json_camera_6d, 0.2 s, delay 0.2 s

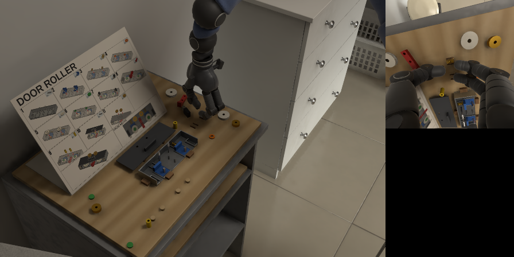R 27 -57 1466, -1 72 69, 64 53 -55, 16, tips 0 -20 159, 15 18 160, -15 19 161. Base. Camera 1023, 0 -72 -69
{"arm": {"position": [0.027, -0.057, 1.466], "rotation": [0.766, -0.441, 0.468, 0.643, 0.531, -0.552], "gripper": 0.016, "thumb": [0.000, -0.020, 0.159], "index": [0.015, 0.018, 0.160], "middle": [-0.015, 0.019, 0.161]}, "base": [0.000, 0.000, 0.000]}

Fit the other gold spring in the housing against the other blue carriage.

{"arm": {"position": [0.027, -0.045, 1.476], "rotation": [0.766, -0.441, 0.468, 0.643, 0.531, -0.552], "gripper": 0.018, "thumb": [0.000, -0.021, 0.159], "index": [0.015, 0.020, 0.160], "middle": [-0.015, 0.020, 0.160]}, "base": [0.000, 0.000, 0.000]}
